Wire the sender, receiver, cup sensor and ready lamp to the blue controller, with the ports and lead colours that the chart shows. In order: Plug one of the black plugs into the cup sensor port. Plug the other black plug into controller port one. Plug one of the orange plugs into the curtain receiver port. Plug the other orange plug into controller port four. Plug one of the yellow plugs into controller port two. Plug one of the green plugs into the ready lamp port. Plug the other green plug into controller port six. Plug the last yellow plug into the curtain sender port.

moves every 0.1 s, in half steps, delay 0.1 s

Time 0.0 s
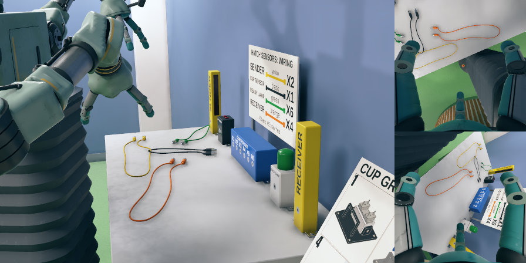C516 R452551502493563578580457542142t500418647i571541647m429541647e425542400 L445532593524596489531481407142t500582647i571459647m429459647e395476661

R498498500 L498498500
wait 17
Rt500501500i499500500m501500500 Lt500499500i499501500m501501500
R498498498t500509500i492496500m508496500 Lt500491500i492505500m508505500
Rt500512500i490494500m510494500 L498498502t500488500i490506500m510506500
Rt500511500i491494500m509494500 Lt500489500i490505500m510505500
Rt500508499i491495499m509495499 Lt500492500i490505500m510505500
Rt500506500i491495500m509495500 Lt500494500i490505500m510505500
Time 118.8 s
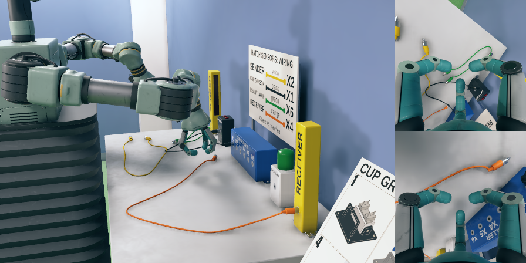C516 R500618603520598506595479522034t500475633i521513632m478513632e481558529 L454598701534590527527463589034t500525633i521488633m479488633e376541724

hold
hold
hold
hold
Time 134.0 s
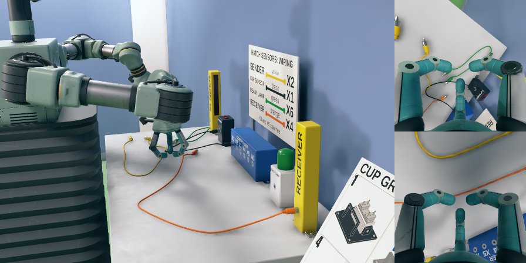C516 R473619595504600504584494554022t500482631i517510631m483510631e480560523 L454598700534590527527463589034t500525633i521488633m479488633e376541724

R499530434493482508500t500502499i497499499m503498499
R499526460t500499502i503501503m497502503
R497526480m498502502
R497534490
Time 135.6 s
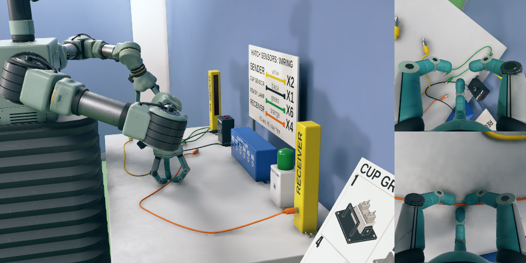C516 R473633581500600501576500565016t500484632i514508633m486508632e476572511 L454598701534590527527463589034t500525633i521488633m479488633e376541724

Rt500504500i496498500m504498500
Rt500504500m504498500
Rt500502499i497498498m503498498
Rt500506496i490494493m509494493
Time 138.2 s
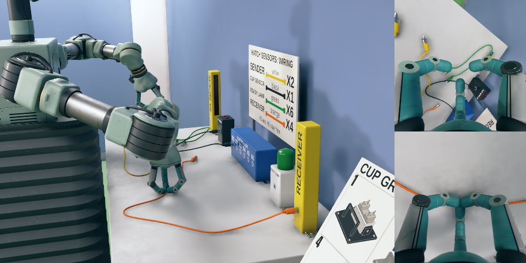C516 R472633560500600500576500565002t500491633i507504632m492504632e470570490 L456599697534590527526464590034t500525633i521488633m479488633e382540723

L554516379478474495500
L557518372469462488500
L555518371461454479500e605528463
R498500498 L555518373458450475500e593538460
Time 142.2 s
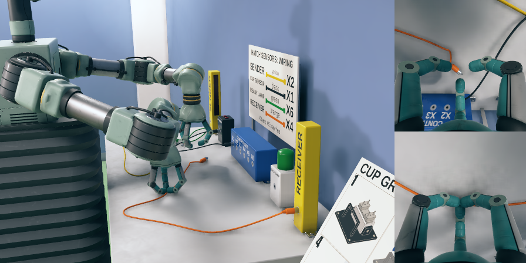C516 R472633560500600501576500565002t500491633i507504632m492504632e470570490 L491619625499600497435501576034t500525633i521488633m479488633e445561679

hold
hold
hold
hold
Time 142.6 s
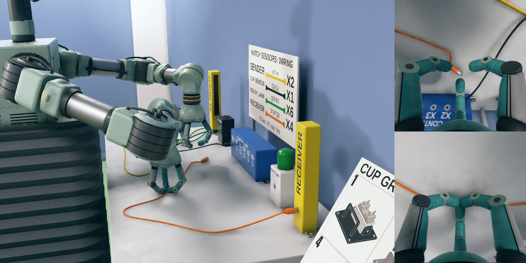C516 R472633560500600501576500565002t500491633i507504632m492504632e470570490 L491619625499600497435501576034t500525633i521488633m479488633e445561679

hold
hold
hold
hold
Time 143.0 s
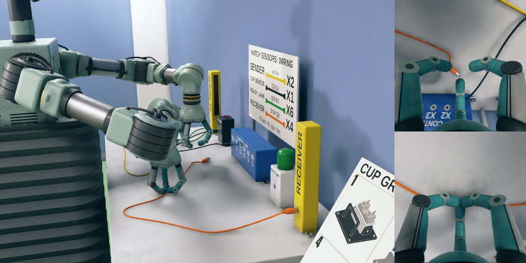C516 R472633560500600501576500565002t500491633i507504632m492504632e470570490 L491619625499600497435501576034t500525633i521488633m479488633e445561679

hold
hold
hold
hold
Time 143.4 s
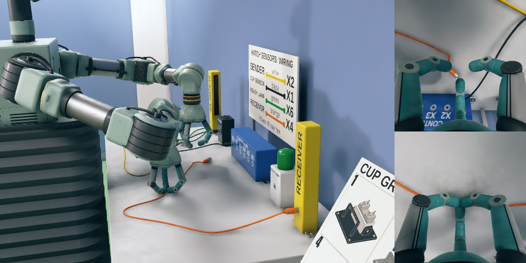C516 R472633560500600501576500565002t500491633i507504632m492504632e470570490 L491619625499600497435501576034t500525633i521488633m479488633e445561679

hold
hold
hold
hold
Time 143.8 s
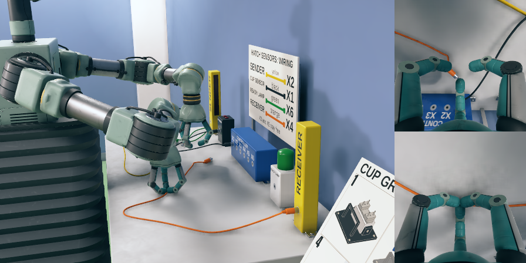C516 R472633560500600501576500565002t500491633i507504632m492504632e470570490 L491619625499600497435501576034t500525633i521488633m479488633e445561679

hold
hold
hold
hold
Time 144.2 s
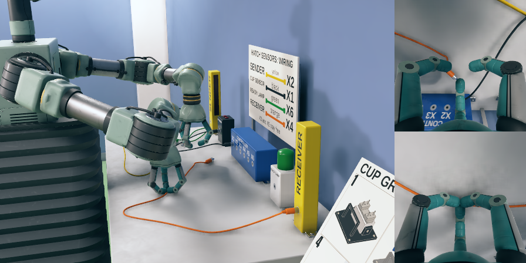C516 R472633560500600501576500565002t500491633i507504632m492504632e470570490 L491619625499600497435501576034t500525633i521488633m479488633e445561679

hold
hold
hold
hold
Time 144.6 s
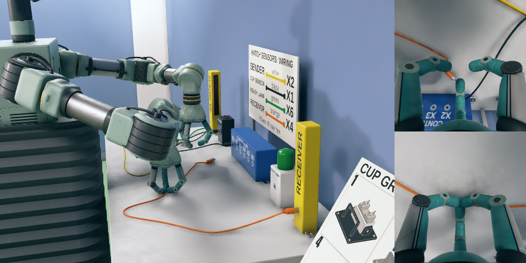C516 R472633560500600501576500565002t500491633i507504632m492504632e470570490 L491619625499600497435501576034t500525633i521488633m479488633e445561679

hold
hold
hold
hold
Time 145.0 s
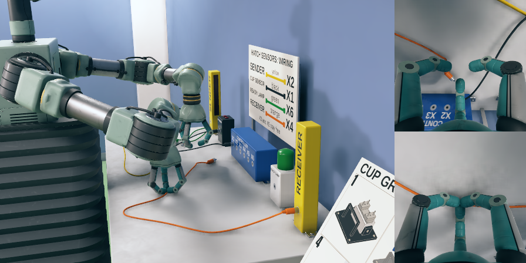C516 R472633560500600501576500565002t500491633i507504632m492504632e470570490 L491619625499600497435501576034t500525633i521488633m479488633e445561679

hold
hold
hold
hold
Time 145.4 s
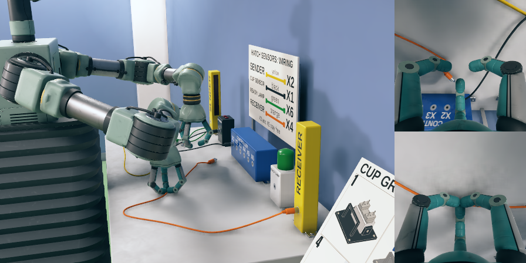C516 R472633560500600501576500565002t500491633i507504632m492504632e470570490 L491619625499600497435501576034t500525633i521488633m479488633e445561679

hold
hold
hold
hold
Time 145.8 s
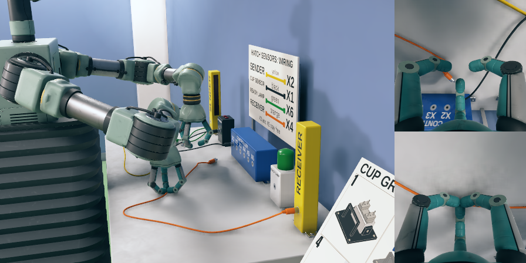C516 R472633560500600501576500565002t500491633i507504632m492504632e470570490 L491619625499600497435501576034t500525633i521488633m479488633e445561679

hold
hold
hold
hold
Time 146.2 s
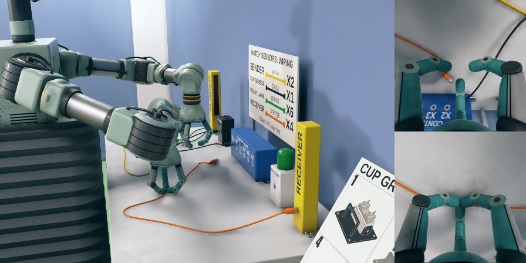C516 R472633560500600501576500565002t500491633i507504632m492504632e470570490 L491619625499600497435501576034t500525633i521488633m479488633e445561679

hold
hold
hold
hold
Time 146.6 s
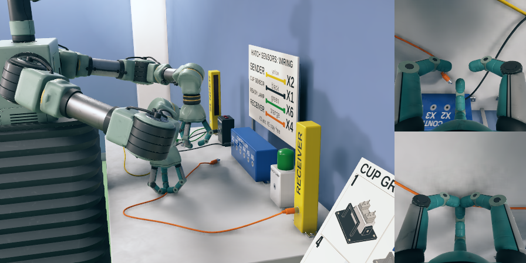C516 R472633560500600501576500565002t500491633i507504632m492504632e470570490 L491619625499600497435501576034t500525633i521488633m479488633e445561679

hold
hold
hold
hold
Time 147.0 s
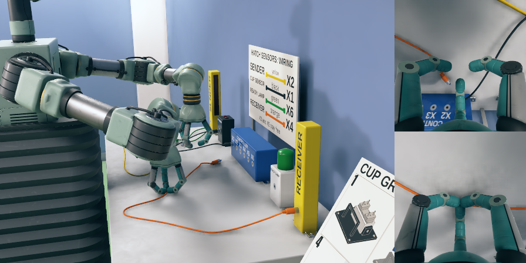C516 R472633560500600501576500565002t500491633i507504632m492504632e470570490 L491619625499600497435501576034t500525633i521488633m479488633e445561679

hold
hold
hold
hold
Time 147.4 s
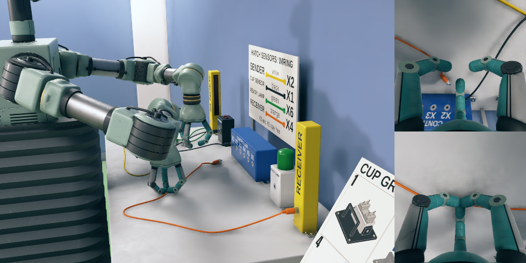C516 R472633560500600501576500565002t500491633i507504632m492504632e470570490 L491619625499600497435501576034t500525633i521488633m479488633e445561679

hold
hold
hold
hold
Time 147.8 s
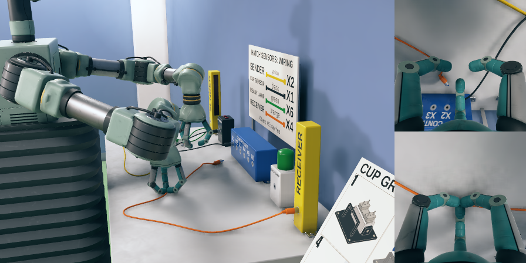C516 R472633560500600501576500565002t500491633i507504632m492504632e470570490 L491619625499600497435501576034t500525633i521488633m479488633e445561679

hold
hold
hold
hold
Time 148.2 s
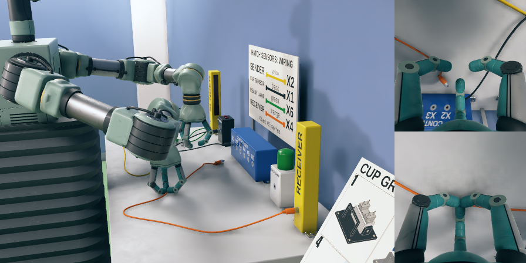C516 R472633560500600501576500565002t500491633i507504632m492504632e470570490 L491619625499600497435501576034t500525633i521488633m479488633e445561679

hold
hold
hold
hold
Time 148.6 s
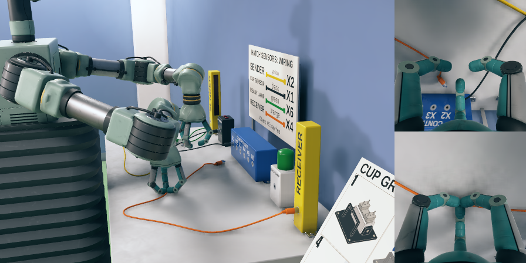C516 R472633560500600501576500565002t500491633i507504632m492504632e470570490 L491619625499600497435501576034t500525633i521488633m479488633e445561679

hold
hold
hold
hold
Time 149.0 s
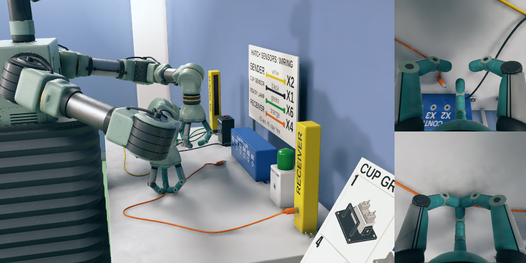C516 R472633560500600501576500565002t500491633i507504632m492504632e470570490 L491619625499600497435501576034t500525633i521488633m479488633e445561679

hold
hold
hold
hold
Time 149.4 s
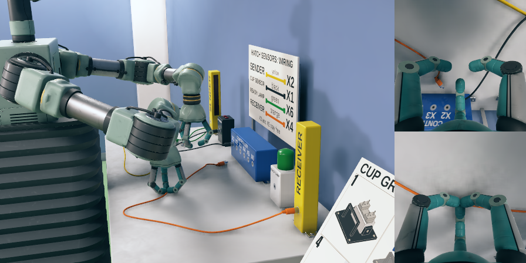C516 R472633560500600501576500565002t500491633i507504632m492504632e470570490 L491619625499600497435501576034t500525633i521488633m479488633e445561679

hold
hold
hold
hold
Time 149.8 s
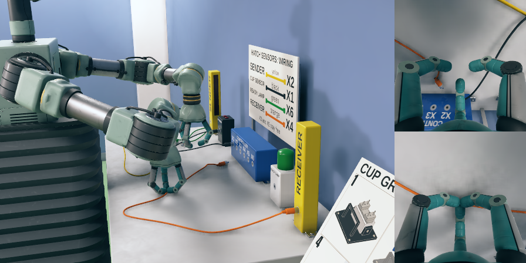C516 R472633560500600501576500565002t500491633i507504632m492504632e470570490 L491619625499600497435501576034t500525633i521488633m479488633e445561679

hold
hold
hold
hold
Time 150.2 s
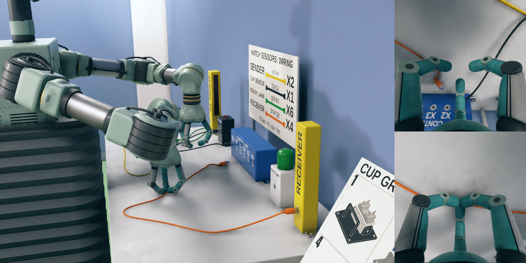C516 R472633560500600501576500565002t500491633i507504632m492504632e470570490 L491619625499600497435501576034t500525633i521488633m479488633e445561679

hold
hold
hold
hold
